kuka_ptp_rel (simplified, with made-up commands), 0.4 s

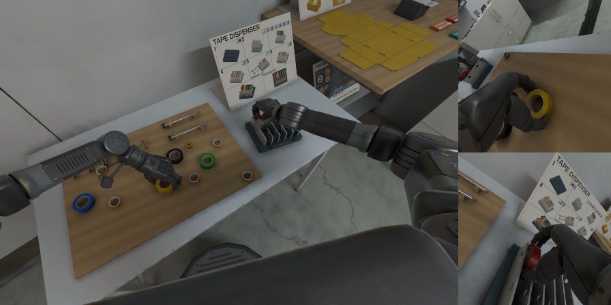R joints 47 49 -70 87 20 -35 56, 574 -259 77, 25 3 -97, 96 14 26, 54, tips 15 12 124, 23 81 125, 6 81 125, -10 42 56, -22 42 51. L joints 59 38 -89 79 109 -58 -85, 405 134 24, 0 0 -100, 35 94 0, 58, tips 15 -9 124, 24 -82 125, 6 -82 125, -10 -40 66, -21 -39 59. Torso joints 350. Base. Head -13 56. Camera 66 -16 679, 53 -12 -84, -22 -97 0

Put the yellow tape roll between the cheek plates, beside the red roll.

R: PTP_REL {A1 -0.26, A2 -0.18, A3 0.07, A4 -0.26, A5 -0.31, A6 0.18, A7 0.12}
R: GRIP(39.3)
L: PTP_REL {A1 0.00, A2 -0.03, A3 0.01, A4 -0.06, A5 0.01, A6 -0.02, A7 -0.02}
L: GRIP(41.6)
L: SET_thumb({thumb_x 0.8, thumb_y -16.8, thumb_z -2.5})
L: SET_index({index_x -0.8, index_y 3.5, index_z -0.9})
L: SET_middle({middle_x 0.0, middle_y 3.7, middle_z -1.9})
L: SET_ring({ring_x 0.1, ring_y 0.0, ring_z -2.5})
L: SET_little({little_x -0.3, little_y 0.0, little_z -3.0})
